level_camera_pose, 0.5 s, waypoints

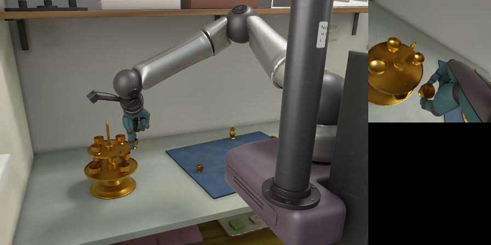R -165 387 916, 1 100 0, -4 0 100, 16, tips 15 25 124, 15 67 125, 6 45 63, -10 42 56, -22 42 51. Base. Camera 569, 0 34 94, 100 1 0
R459597479501600500496500600016t500500500i500500500m500500500r500500500l500500500 B500500500

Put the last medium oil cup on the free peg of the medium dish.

R448597479501600500488500599001t501513497i502489497
